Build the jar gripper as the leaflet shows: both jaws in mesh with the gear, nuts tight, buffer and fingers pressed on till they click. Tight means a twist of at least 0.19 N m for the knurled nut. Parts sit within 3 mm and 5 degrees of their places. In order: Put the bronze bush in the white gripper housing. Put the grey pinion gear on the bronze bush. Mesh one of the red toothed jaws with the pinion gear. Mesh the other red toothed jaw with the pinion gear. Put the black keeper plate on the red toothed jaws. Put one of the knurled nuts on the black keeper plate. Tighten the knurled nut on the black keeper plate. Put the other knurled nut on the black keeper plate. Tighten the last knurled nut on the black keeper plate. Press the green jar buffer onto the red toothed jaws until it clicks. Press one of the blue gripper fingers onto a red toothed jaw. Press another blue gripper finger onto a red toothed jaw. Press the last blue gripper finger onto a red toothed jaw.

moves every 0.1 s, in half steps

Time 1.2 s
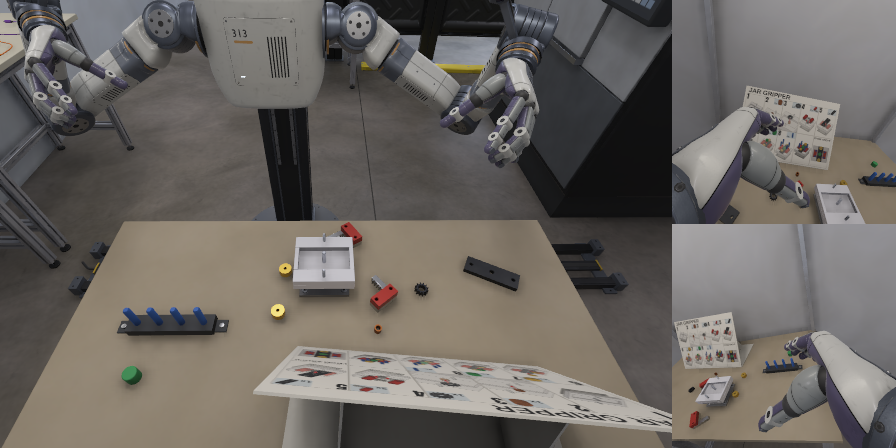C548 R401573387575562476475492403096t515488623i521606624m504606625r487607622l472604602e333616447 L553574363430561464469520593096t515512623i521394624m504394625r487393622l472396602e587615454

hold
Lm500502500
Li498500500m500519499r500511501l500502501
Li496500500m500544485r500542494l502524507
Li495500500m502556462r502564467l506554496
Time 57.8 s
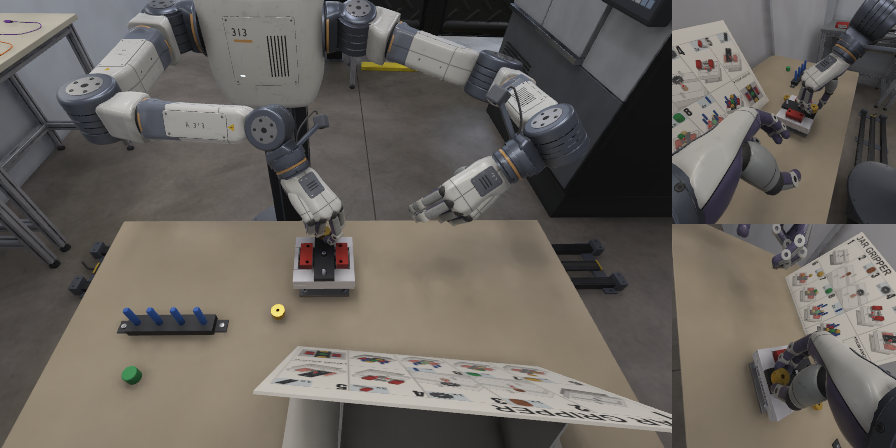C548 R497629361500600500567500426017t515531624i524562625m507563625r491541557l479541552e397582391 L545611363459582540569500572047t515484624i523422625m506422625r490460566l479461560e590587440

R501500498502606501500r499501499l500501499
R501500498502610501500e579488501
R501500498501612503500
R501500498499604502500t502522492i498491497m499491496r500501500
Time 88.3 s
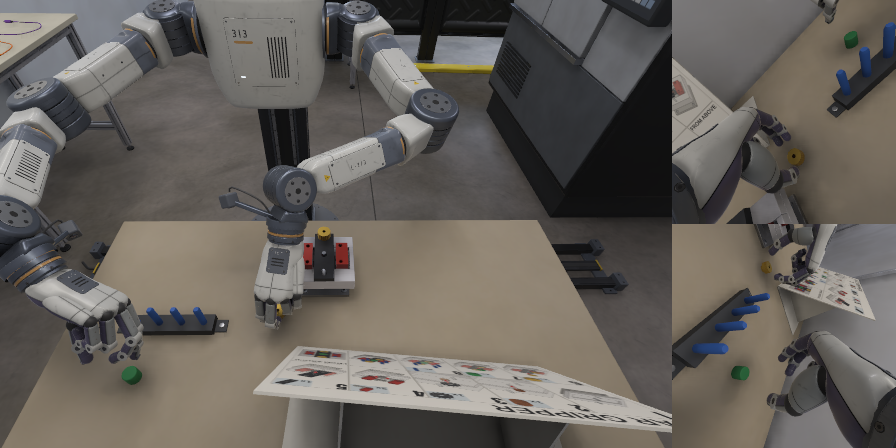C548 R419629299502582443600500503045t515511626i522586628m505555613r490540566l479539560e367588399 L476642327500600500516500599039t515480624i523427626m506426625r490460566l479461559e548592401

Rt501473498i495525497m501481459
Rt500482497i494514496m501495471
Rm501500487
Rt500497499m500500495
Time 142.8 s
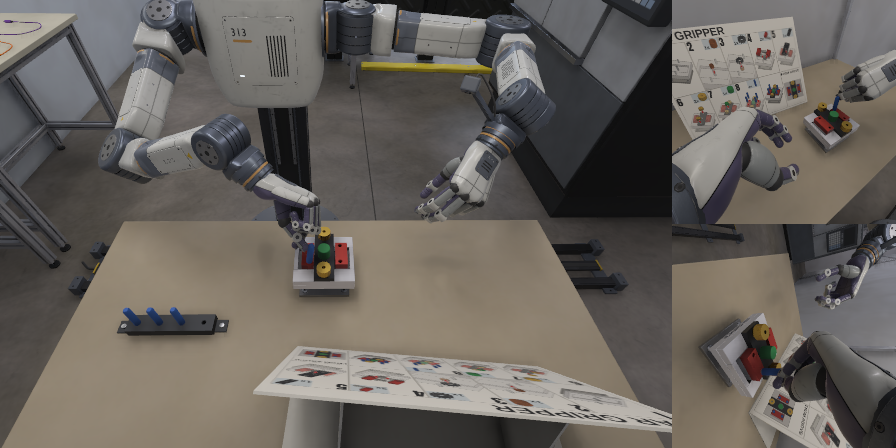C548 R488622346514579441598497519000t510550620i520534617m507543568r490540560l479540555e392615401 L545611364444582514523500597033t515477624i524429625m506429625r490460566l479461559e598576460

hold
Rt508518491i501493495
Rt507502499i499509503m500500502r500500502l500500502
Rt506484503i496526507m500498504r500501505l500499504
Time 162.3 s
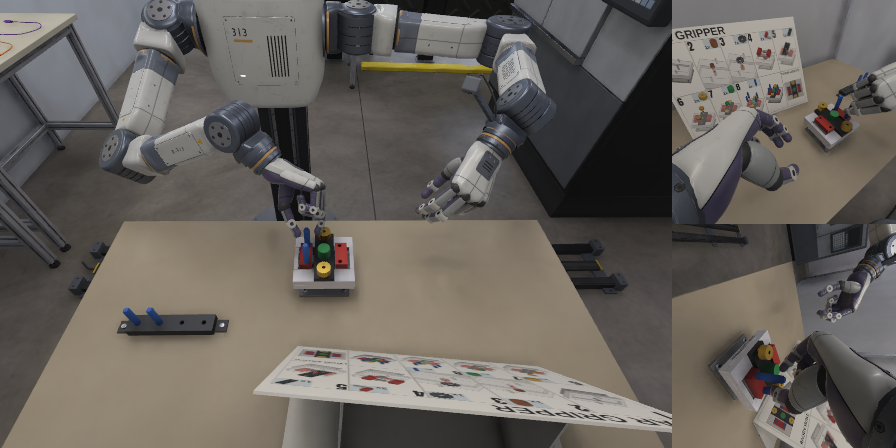C548 R490622355511580441598500519012t515527624i515566625m507543568r490541560l478541555e392616401 L545611364444582514523500597033t515477624i524429625m506429625r490460566l479461559e598576460

Rm500500503r500501504l500499504
R500498500t500499500i500502500m500500502
R498480499r500501503
R492460497500502500500m500500502r500500502l501500501
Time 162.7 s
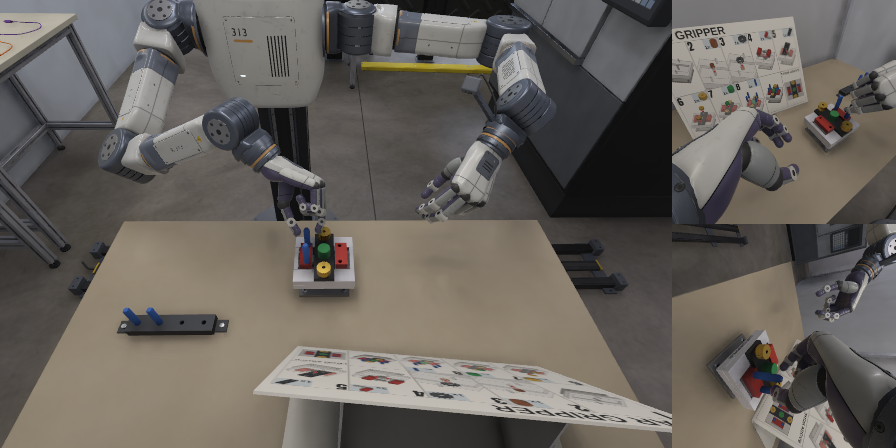C548 R490620355511580441598500519013t515527624i515567625m507543570r490542563l478539558e392615401 L545611364444582514523500597033t515477624i524429625m506429625r490460566l479461559e598576460

R465456484500508500500m500500502l501500501
R435468468500512500500m500500502r500499501
R414486456500514500500m500500502r500499501
R406500453500514500500m499500502
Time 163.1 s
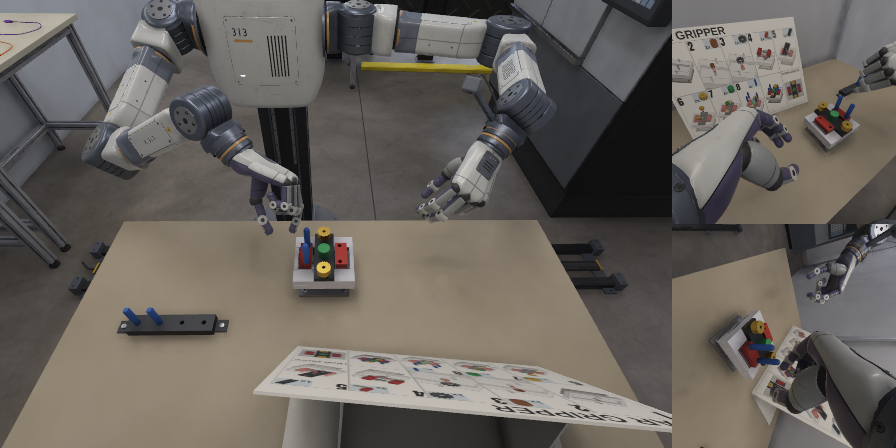C548 R479614350507580440599500512014t515527624i515568626m507543572r490541565l479539559e385612400 L545611364444582513523500597033t515477624i524429625m506429625r490460566l479461559e598576460

R407510452500514500500m499501502r500499501
R407514452500514500500
R407520452500514500500m500501501
R406522453500512500500
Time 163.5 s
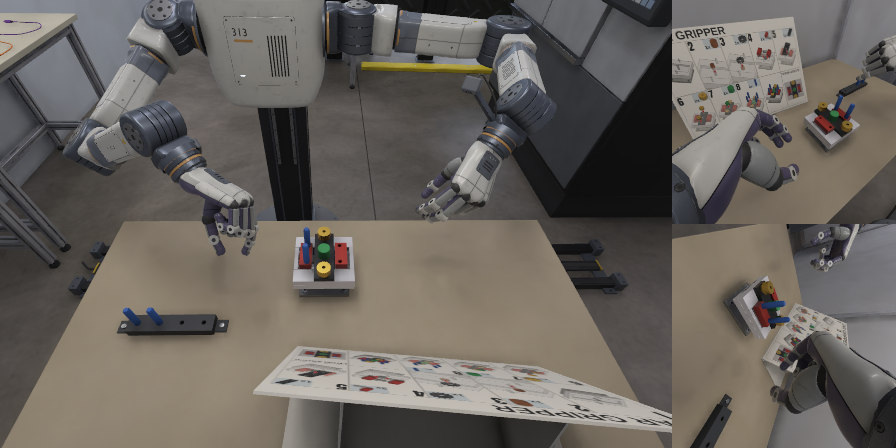C548 R457617339501580440600500501014t515527624i515568626m506543574r490540566l479539559e373613405 L545611364444582513523500597033t515477624i524429625m506429625r490460566l479461559e598576460

R408526454500512500500
R409526453500514500500
R410532454500514500500
R414534456500512500500
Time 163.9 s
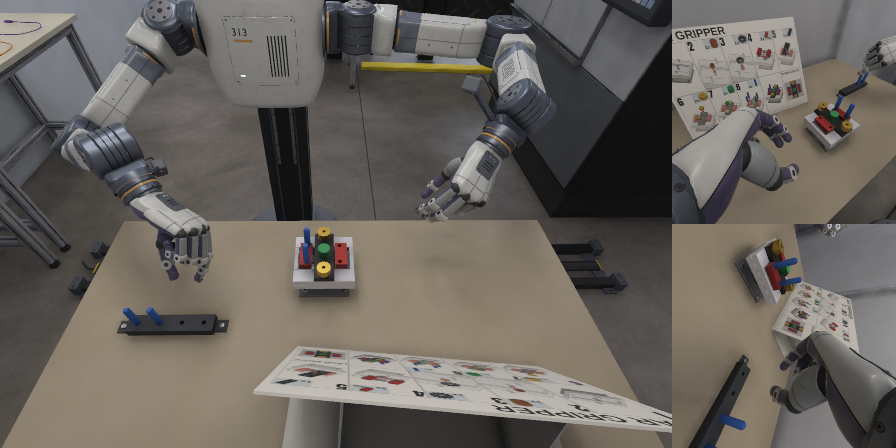C548 R438623329496580440600499492014t515527624i515568626m506544574r490540566l479539559e364614410 L545611364444582513523500597033t515477624i524429625m506429625r490460566l479461559e598576460

R417538458500512500500
R428540463500512500500
R446536473499510502500
R465528481499508502500
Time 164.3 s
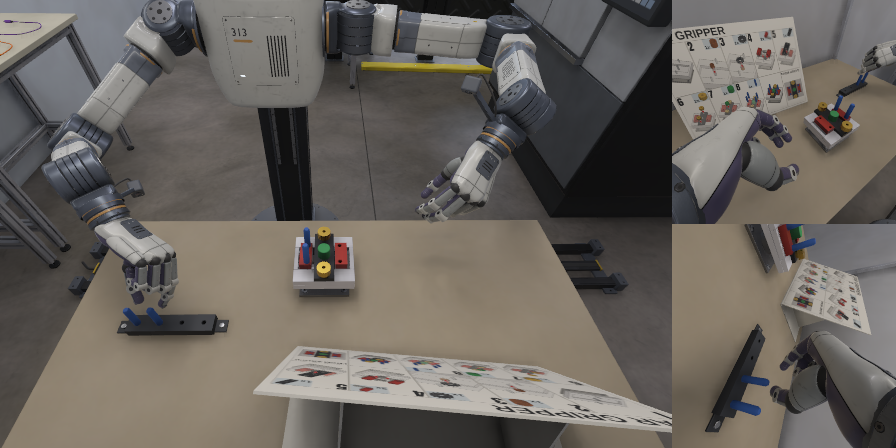C548 R424630323491580440599500485014t515527624i515568626m506544574r490540566l479539559e359615414 L545611364444582514523500597033t515477624i524429625m506429625r490460566l479461559e598576460

R482516490
hold
hold
hold
R502512501502498501500t500504500i500495500
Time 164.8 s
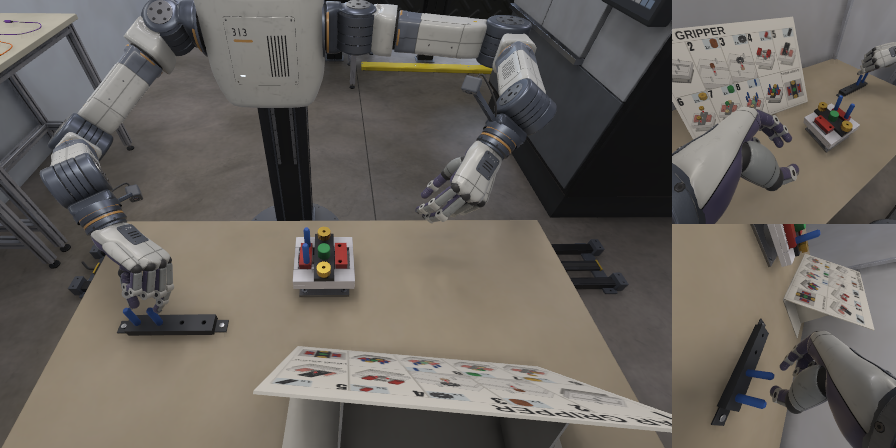C548 R423632322490580440599500484014t515527624i515568626m506544574r490540566l479539559e358616415 L545611364444582514523500597033t515477624i524429625m506429625r490460566l479461559e598576460

R502524501502496501500
R501530498i500494500
R500526500t500503501i500494500
R502518501t500503500i501494500
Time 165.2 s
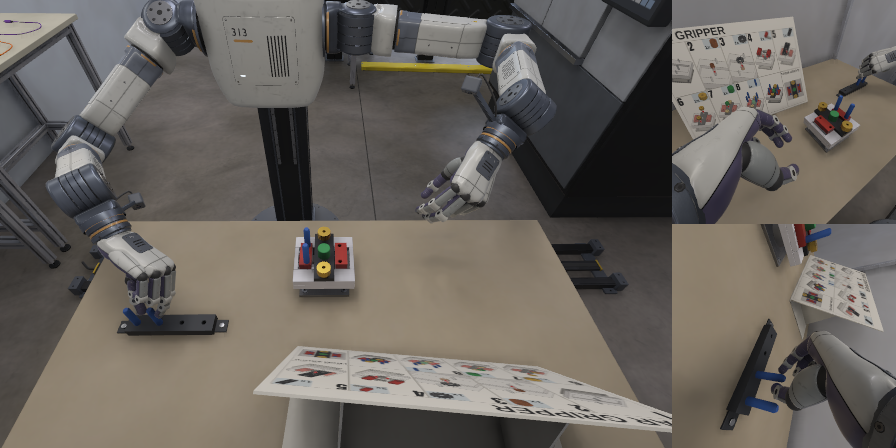C548 R423637322491580441599500485007t515531624i515562626m506544574r490540566l479539559e359617416 L545611364444582514523500597033t515477624i524429625m506429625r490460566l479461559e598576460

Rt500504500i501494500
Rt500505500i501494500
hold
Rt500504499i500495498m500500499
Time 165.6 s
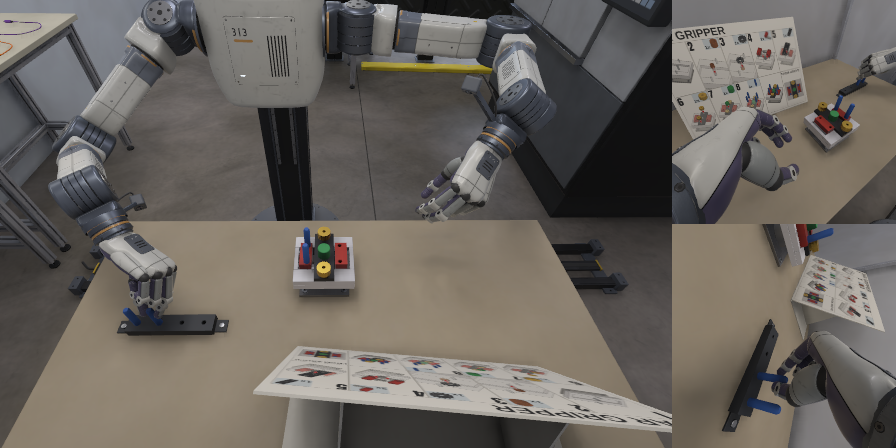C548 R423637322491580441599500485002t515533625i516557627m506544574r490540566l479539559e359618416 L545611364444582514523500597033t515477624i524429625m506429625r490460566l479461559e598576460

Rt501508497i501490496m500500497r500501498l500500498
Rt501513495i502487494r500500497
Rm500500497l501500497
Rt501514495i502487495m500500497r500500497
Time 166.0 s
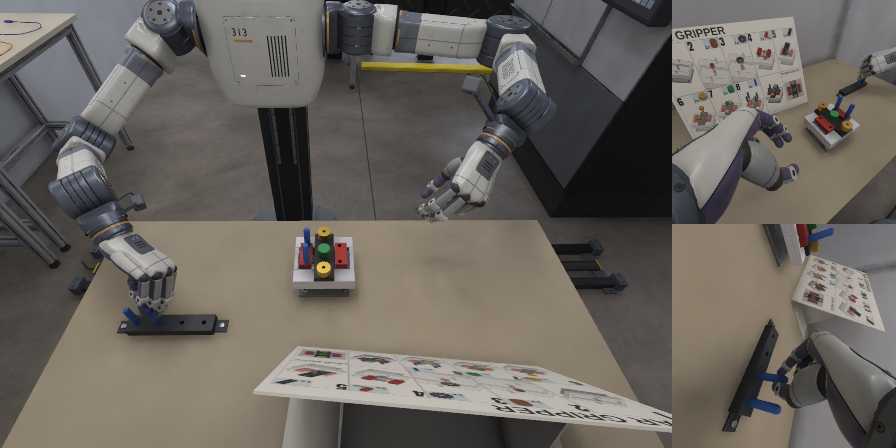C548 R423637322491580441599500485001t515534624i516556625m506544571r490540563l479539557e359618416 L545611364444582514523500597033t515477624i524429625m506429625r490460566l479461559e598576460

R500486500m500500497r500500497l501501498
R500462500m500500497r500500497l500500498
R502436501500498500500
R509418504500492500500t502513496m500500497r500500497l500500498
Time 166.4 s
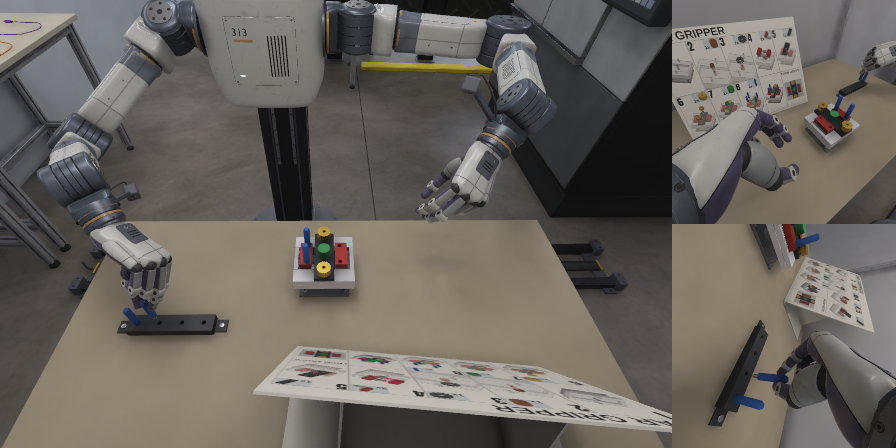C548 R424629322492580441599500486001t515535624i516556625m506544568r490540560l479540555e359615414 L545611364444582514523500597033t515477624i524429625m506429625r490460566l479461559e598576460

R528410509500488500500
R552412516500484500500
R575422522500484500500m500500497r500501498l500501498
R589434526500484500500
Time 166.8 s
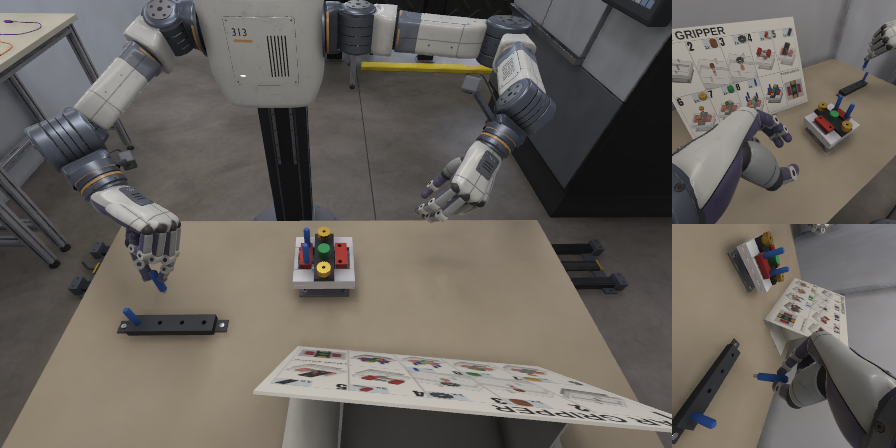C548 R436611325498580440600500497001t515535624i516556625m506544565r491540558l479540552e363608408 L545611364444582514523500597033t515477624i524429625m506429625r490460566l479461559e598576460

R598448530500484500500
R602460531500484500500m500501498r499501499l500501499
R607468531500484500500
R608476532501484498500
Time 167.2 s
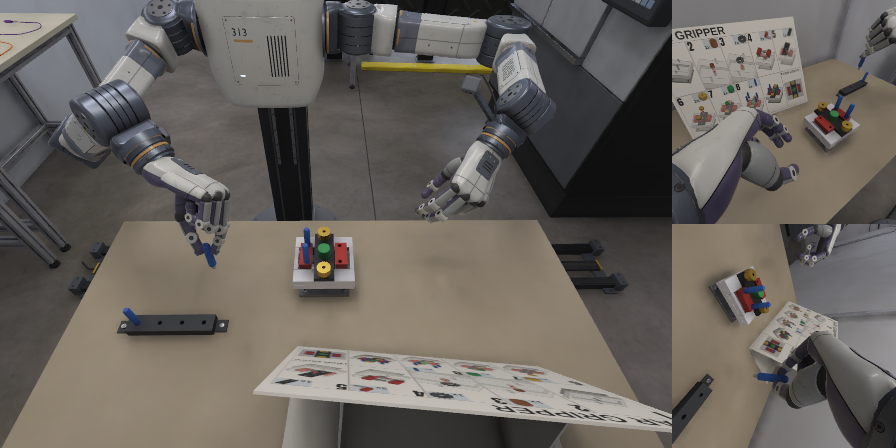C548 R457603332505580440600500508001t515535624i516556625m506545563r490541556l478542551e374604400 L545611364444582514523500597033t515477624i524429625m506429625r490460566l479461559e598576460

R608482532501484498500r500502499
R610486534500484500500
R610494534500484500500
R610502534500484500500
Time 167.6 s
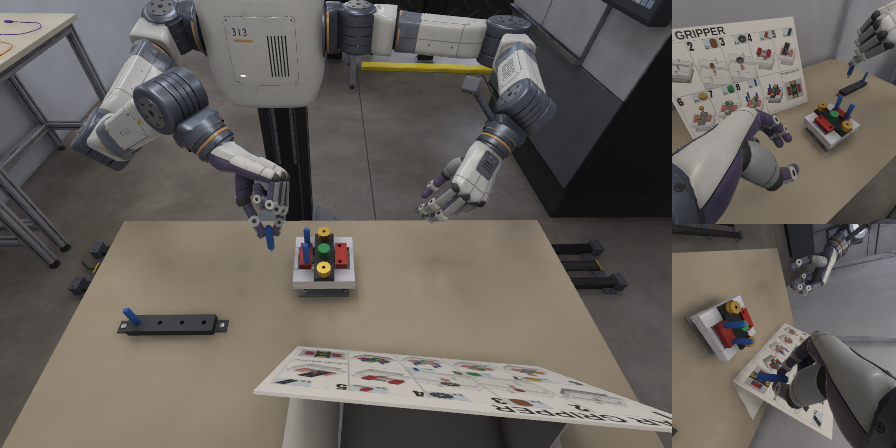C548 R480601339512580441598500519001t515535624i516556625m506545563r490543556l478542551e389601396 L545611364444582514523500597033t515477624i524429625m506429625r490460566l479461559e598576460

R608510532500482500500
R606520533498482499500
R594538530498482499500
R578560524501482498500
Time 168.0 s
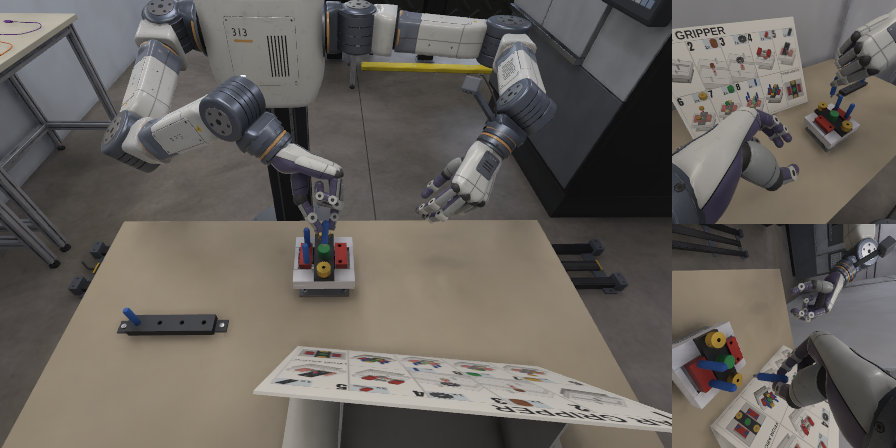C548 R501607345519580443595500532001t515535624i516556625m506545563r490543556l478542551e403602394 L545611364444582514523500597033t515477624i524429625m506429625r490460566l479461559e598576460

R550566515501486498500
R522560507
R503540502
R497518501
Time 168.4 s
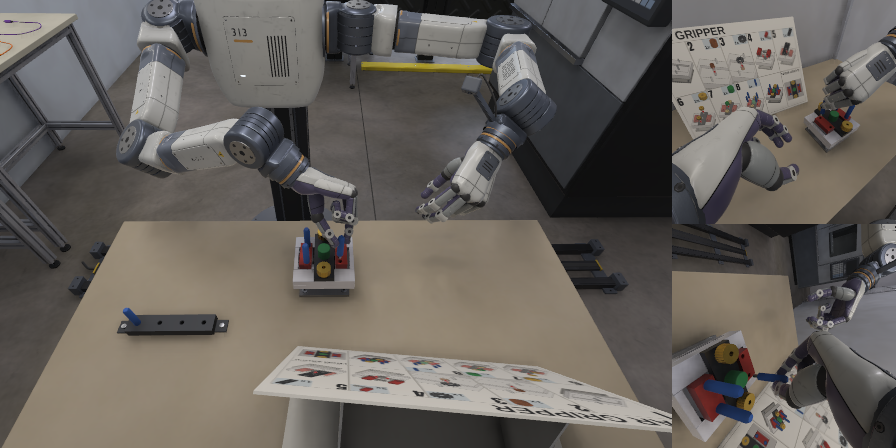C548 R505618347522580444593499536001t515535624i516556625m506545563r490543556l478542551e407608397 L545611364444582514523500597033t515477624i524429625m506429625r490460566l479461559e598576460

hold
hold
R500506500499500497500
R498510499499500494500
R497514498501500496500
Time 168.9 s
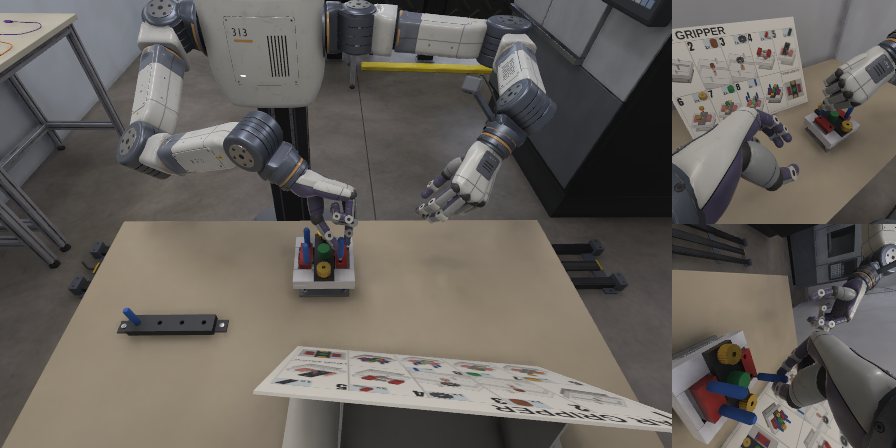C548 R505619347523579444593498536001t515535624i516556625m506545563r490543556l478542551e406609397 L545611364444582514523500597033t515477624i524429625m506429625r490460566l479461559e598576460

R498514499
R501510498
hold
hold
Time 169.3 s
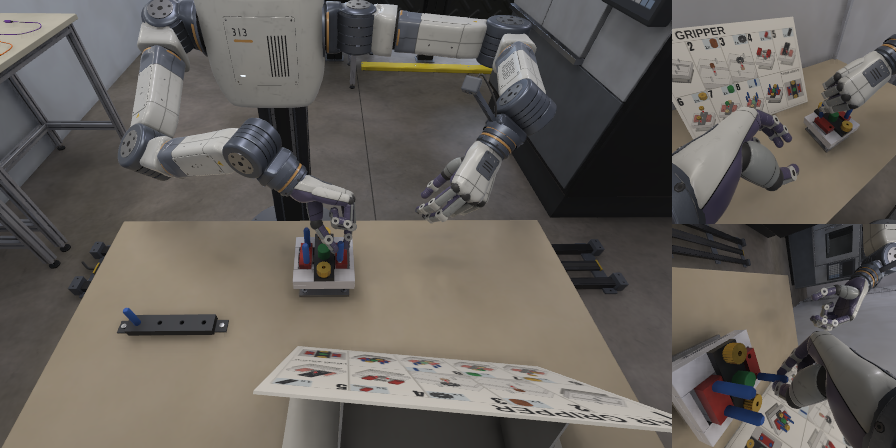C548 R505621346524579444593497536001t515535624i516556625m506545563r490543556l478542551e406611398 L545611364444582514523500597033t515477624i524429625m506429625r490460566l479461559e598576460

hold
R499504502t502516495i503483494m500500501
R500510500t504526489i506473487m500499501r500500501l500500501
R502514501t505533484i507467481
R503514499i507467481
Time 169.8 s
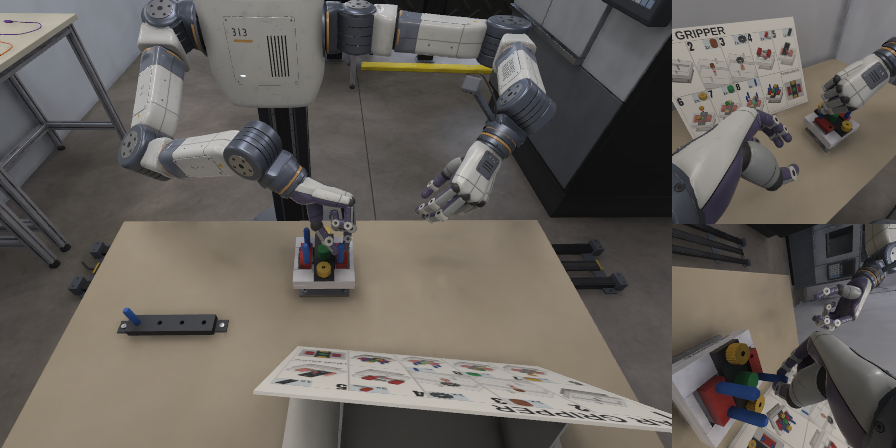C548 R505622346524579444593497536000t515535624i516555626m506545563r490543556l478542551e405611398 L545611364444582514523500597033t515477624i524429625m506429625r490460566l479461559e598576460

R502514501t505533484m500500499r500500499l500500499
R500518500
R501520498
R499522497
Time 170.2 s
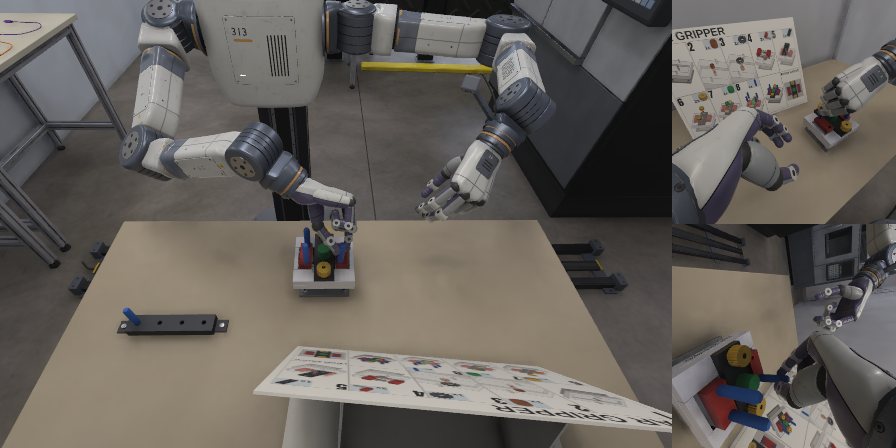C548 R506623347525579444593497536000t513536624i516555625m506545563r490543556l478542551e406612399 L545611364444582513523500597033t515477624i524429625m506429625r490460566l479461559e598576460

R499522497
hold
R499514497
R499506497t509533484
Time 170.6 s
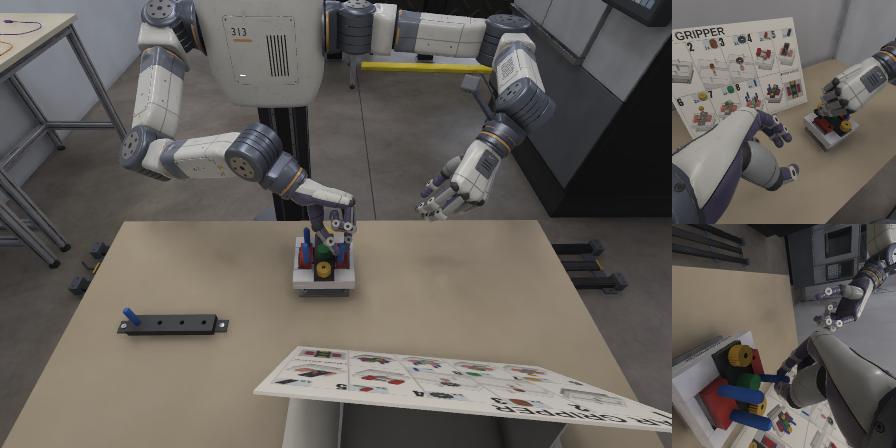C548 R506623347525579444593496536000t512535624i516555625m506545563r490543556l478542551e405612399 L545611364444582513523500597033t515477624i524429625m506429625r490460566l479461559e598576460

R499502497
R499496497
R498494499
R498492499
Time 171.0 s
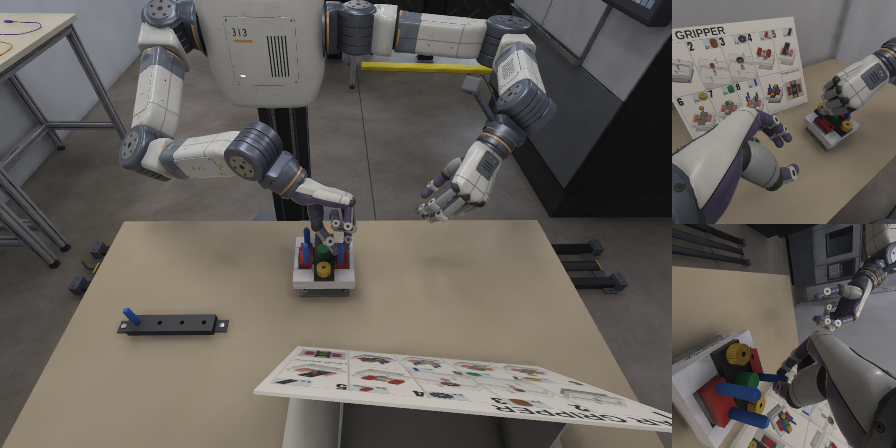C548 R505622346524580444593497536000t515535624i516555625m506545563r490543556l478542551e406611398 L545611364444582514523500597033t515477624i524429625m506429625r490460566l479461559e598576460

hold
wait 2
R503498499
R504502501t505526489i505475488
Rt501509497i501491497
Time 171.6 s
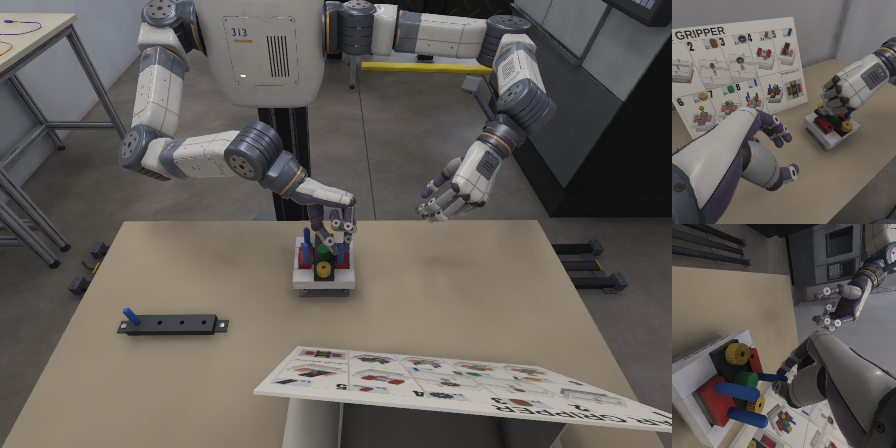C548 R506622346524580444593497536000t515535624i516555625m506545563r490543556l478542551e406611398 L545611364444582514523500597033t515477624i524429625m506429625r490460566l479461559e598576460

Rt500499500i500501500
R502500501t500497500i500503500
Rt501496500i500505500
Rt500494500i499509500m500499505r500498504l501498504
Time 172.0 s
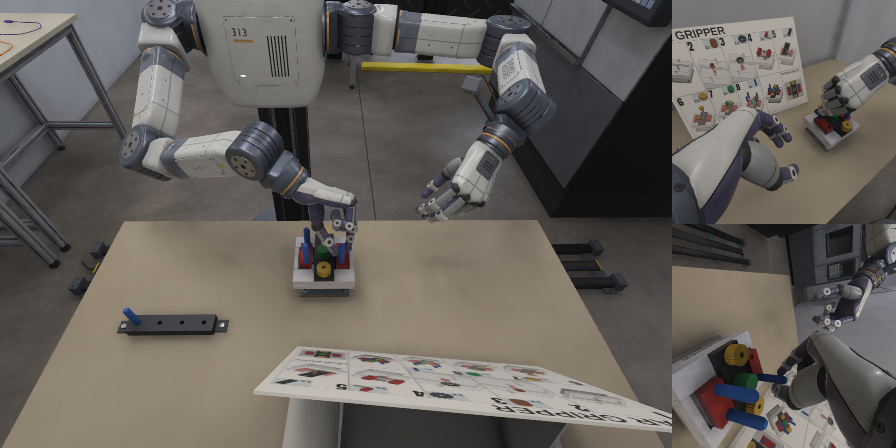C548 R506622346524579444593497536005t515531624i516557626m506545563r490543556l478542551e406611398 L545611364444582514523500597033t515477624i524429625m506429625r490460566l479461559e598576460

Ri499507500m500499504r500499504l500499503
Rt500499500m500499508r500498507l501498506
hold
Rt500502500m500501504r500500504l500500503
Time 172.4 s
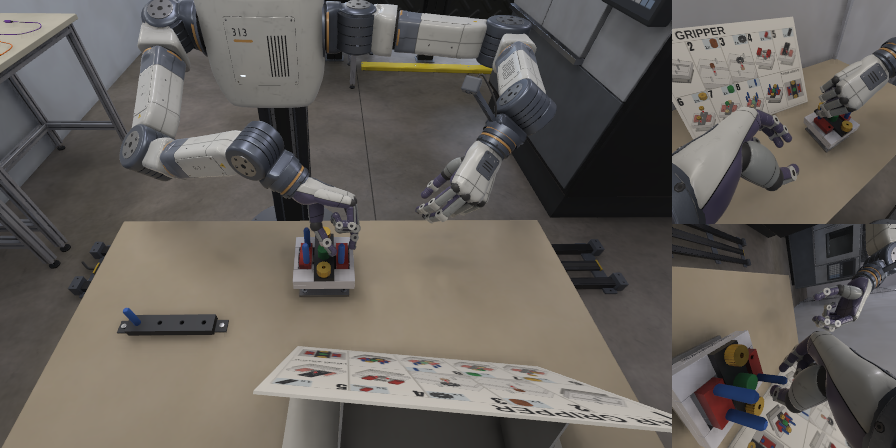C548 R506622346524579444593497536012t515528624i515565626m507543570r490540562l479539556e406611398 L545611364444582514523500597033t515477624i524429625m506429625r490460566l479461559e598576460

Rm500500502r500500502l500500502
Rm500500502r500500502l500500502
Rm500500502r500500502
Rm500500502r500500502
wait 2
R498476499500504500500t500497500i500502500
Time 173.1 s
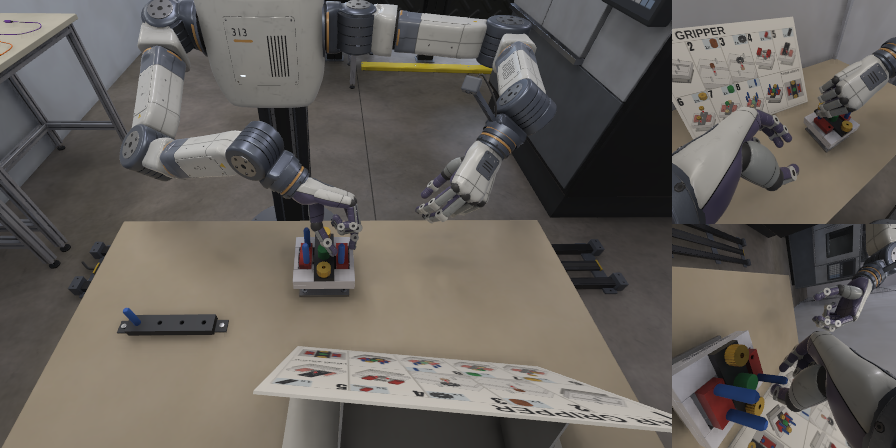C548 R506622346524580444593497536011t515529624i515565626m507543574r490541566l478539559e406611398 L545611364444582514523500597033t515477624i524429625m506429625r490460566l479461559e598576460

R488454497500508500500
R456452490500520500500
R420470479500532500500
R398486472499538502500
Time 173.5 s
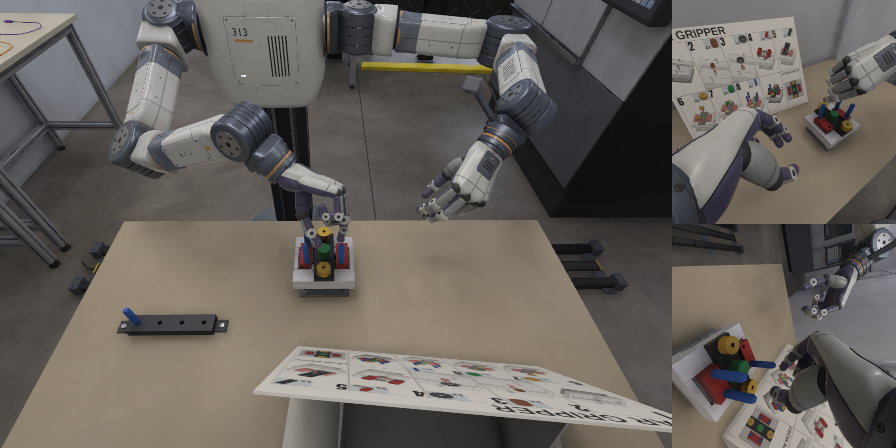C548 R497614344516579442597497523014t515526624i515567626m507543574r490541566l478539559e400609397 L545611364444582513523500597033t515477624i524429625m506429625r490460566l479461559e598576460

R392498470499536502500
R390506469501536503500
R393510469502534501500
R393512469502534501500
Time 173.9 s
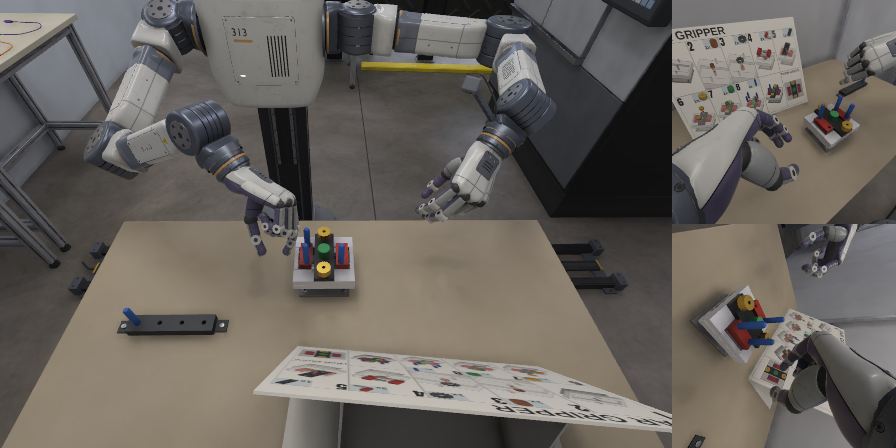C548 R475615338500580440600498498014t515526624i515567626m507543574r490541566l478539559e386611400 L545611364444582513523500597033t515477624i524429625m506429625r490460566l479461559e598576460

R393516469499534502500
R392516470499532502500
R394520471501532503500
R393522469502532501500
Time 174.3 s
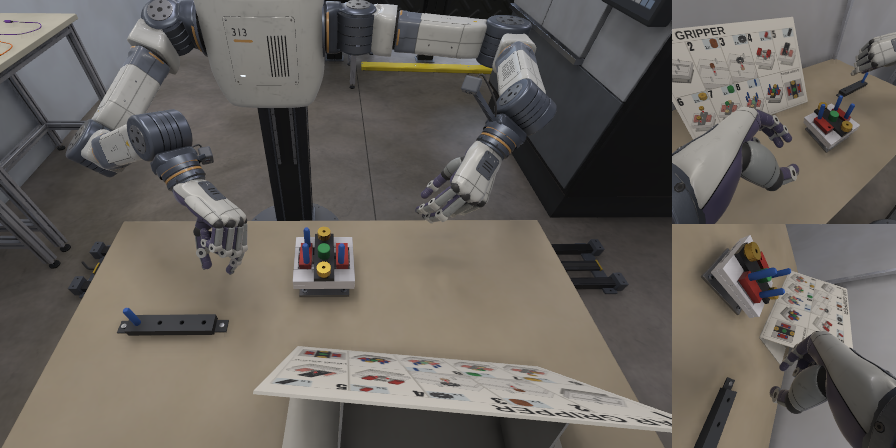C548 R452618332486579441597499475014t515526624i515567626m507543574r490541566l478539559e374613405 L545611364444582513523500597033t515477624i524429625m506429625r490460566l479461559e598576460

R396526468502534501500
R396528468499534502500
R396530471499534502500
R401534472501534503500
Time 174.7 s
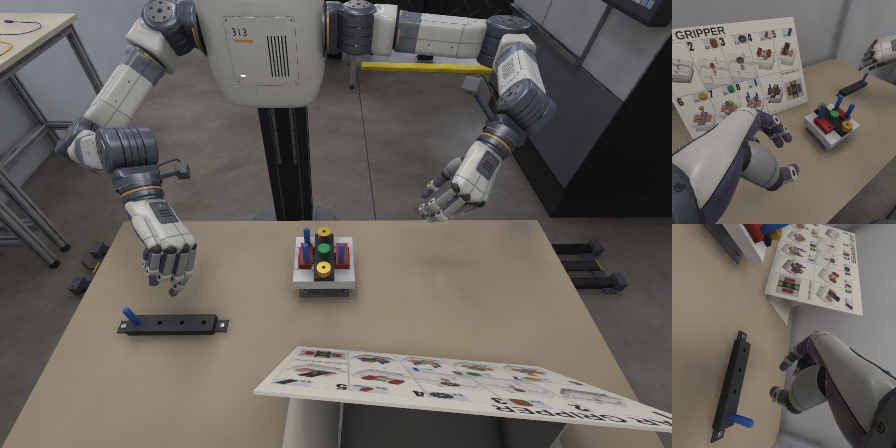C548 R430624326472580446588499453014t515526624i515567626m507543574r490541566l478539559e364615411 L545611364444582513523500597033t515477624i524429625m506429625r490460566l479461559e598576460

R410536473502532501500
R432532478500526500500
R454526486500518500500
R477514494499510502500
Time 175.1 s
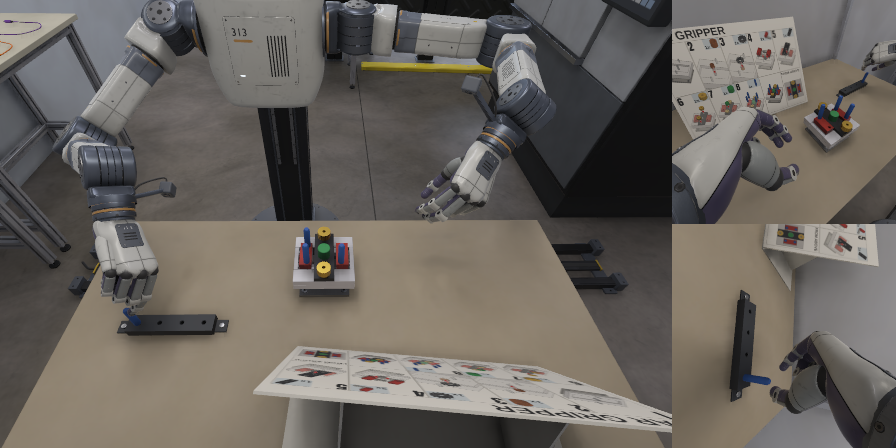C548 R415630321463580453578500437014t515526624i515567626m507543574r490541566l478539559e360617414 L545611364444582514523500597033t515477624i524429625m506429625r490460566l479461559e598576460

hold
hold
hold
R502514501500504500500t500505500i500495500
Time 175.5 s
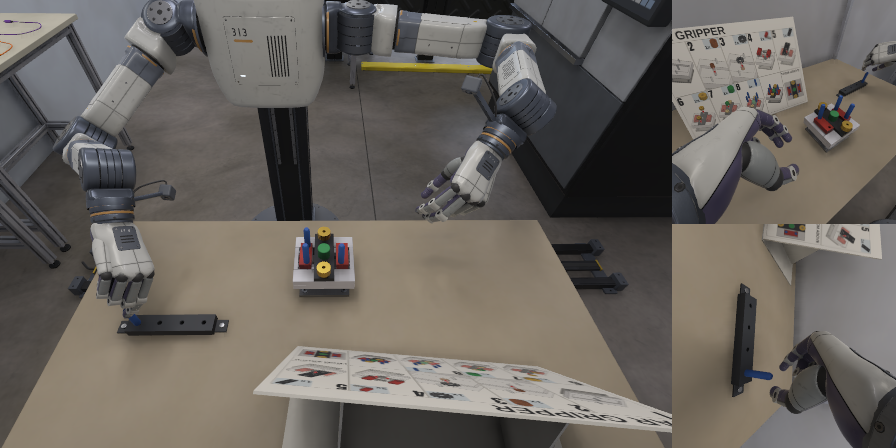C548 R413631321461580453577500436014t515526624i515567626m507543574r490541566l478539559e360617415 L545611364444582514523500597033t515477624i524429625m506429625r490460566l479461559e598576460

R502526501503506499500
R502534501t500505500i500495500
R500528500500502500500t500504500i500494500
R500518500t500504500i500494500
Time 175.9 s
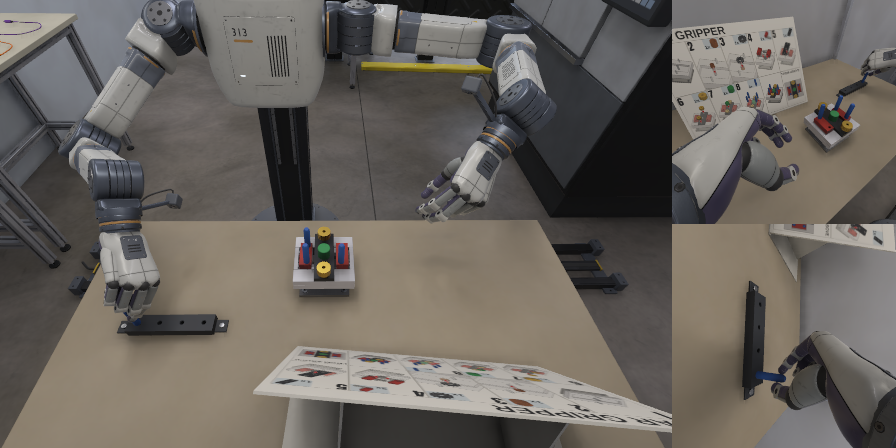C548 R414637321460580455575500433005t515532624i515560626m507543574r490541566l478539559e361620416 L545611364444582514523500597033t515477624i524429625m506429625r490460566l479461559e598576460

Rt500504500i501494500
Rt500504500i501494500
Rt500502499i501496498
Rt500507498i501491497m500500499r500500498l501500499
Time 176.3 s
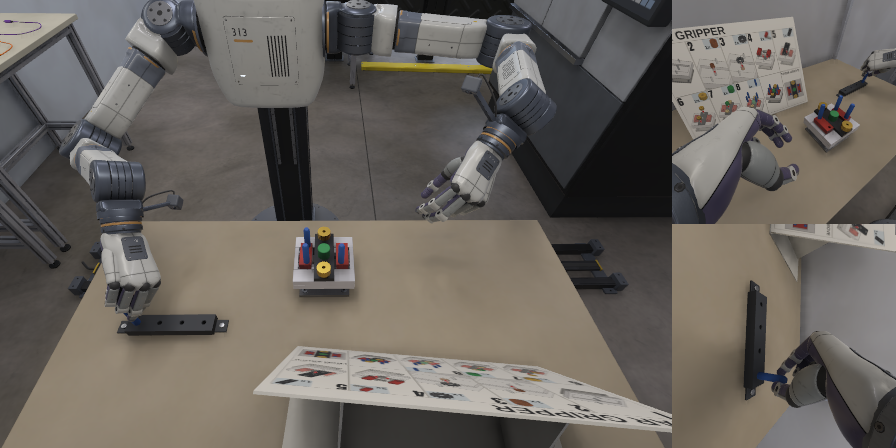C548 R414637321460580455575500433002t515533625i516557627m507543574r490541566l478539559e361620416 L545611364444582514523500597033t515477624i524429625m506429625r490460566l479461559e598576460

Rt501512496i502488495m500500497r500500497l501500497
Rt502514495i502488495
Rt502514495i502487495m500500497r500500497
Rm500500497r500500497l500500498
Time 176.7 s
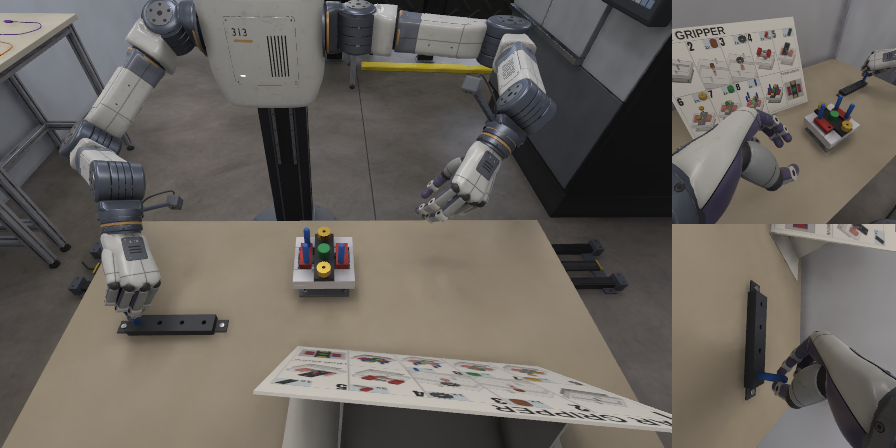C548 R414637321460580455575500433000t515534624i516556625m507543571r490540563l479539556e361620416 L545611364444582514523500597033t515477624i524429625m506429625r490460566l479461559e598576460

R500486500t501513496m500500497l500500498
R500464500m500500497r500500497l500501498
R503438502500496500500
R511418505500486500500m500500497r500500497l500501498
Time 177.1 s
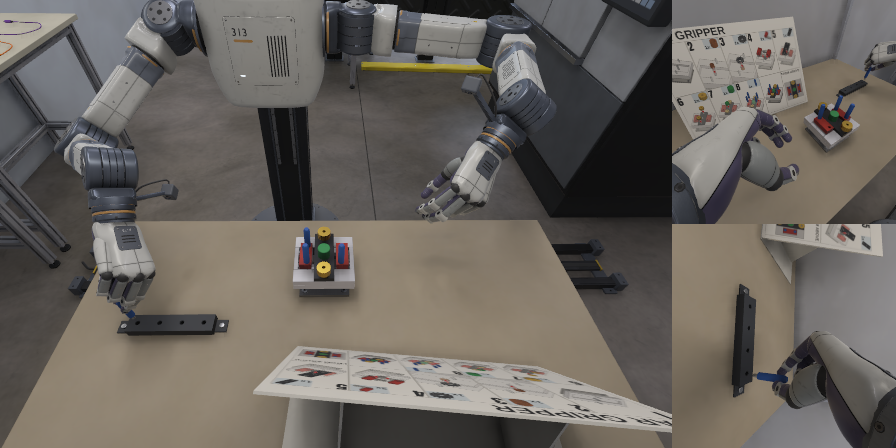C548 R414629322461580454576500435000t515534624i516556625m507544567r491540559l479540554e361617414 L545611364444582514523500597033t515477624i524429625m506429625r490460566l479461559e598576460

R528412512500478500500
R551412520500472500500
R575426529500468500500t502513496m500500497r499501498l500501498
R589438536500468500500
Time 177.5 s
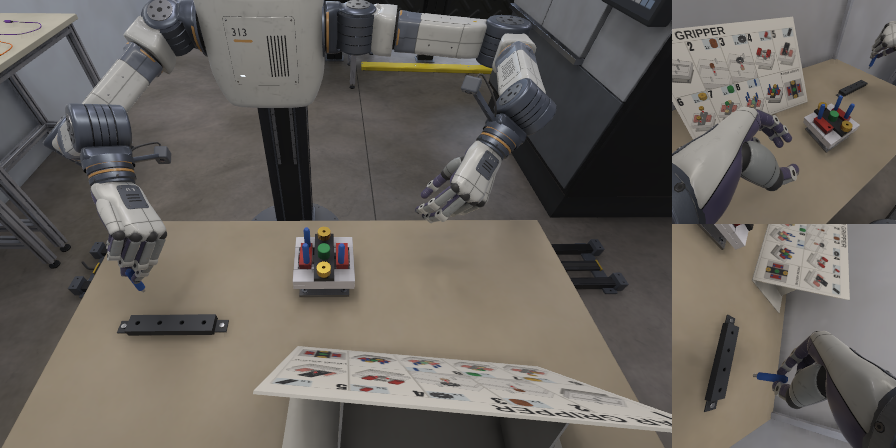C548 R424613325469580448586500449000t515534624i516556625m507544565r490540557l478541552e363610409 L545611364444582514523500597033t515477624i524429625m506429625r490460566l479461559e598576460

R595452538502468501500
R600460538501468498500m500501499r500502499
R601468540501470498500
R603474541500470500500
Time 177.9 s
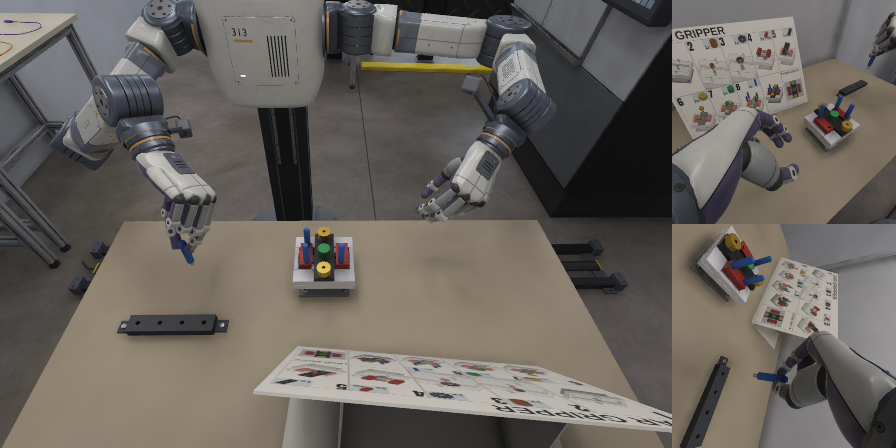C548 R447604334483580442596500472001t515534624i516556625m507545563r490543556l478542551e371607403 L545611364444582514523500597033t515477624i524429625m506429625r490460566l479461559e598576460

R604478539500470500500
R606482540501470498500
R606490540501470498500
R606494540500470500500
